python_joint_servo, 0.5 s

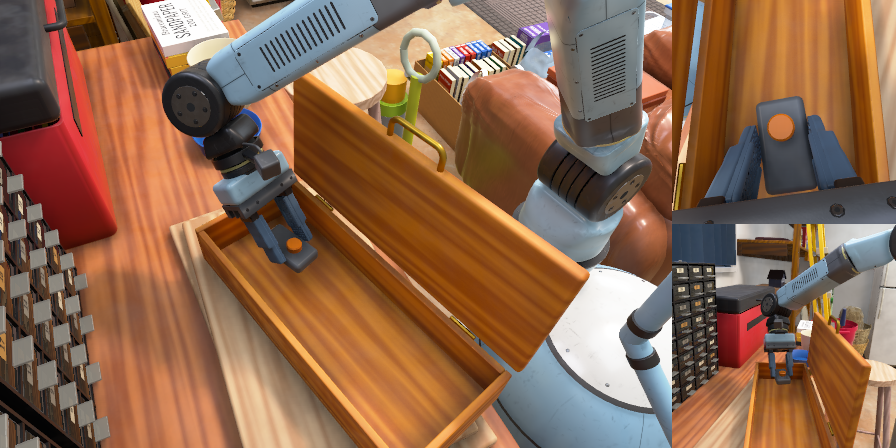R joints -84 25 -27 102 35 85 33, 313 529 122, -56 -11 -82, -20 98 0, 43. Camera -71 746 671, 51 -40 -76, -61 -79 1
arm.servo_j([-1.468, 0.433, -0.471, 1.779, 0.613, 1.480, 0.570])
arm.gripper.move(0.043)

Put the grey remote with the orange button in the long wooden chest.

arm.servo_j([-1.469, 0.494, -0.468, 1.827, 0.638, 1.402, 0.492])
arm.gripper.move(0.036)
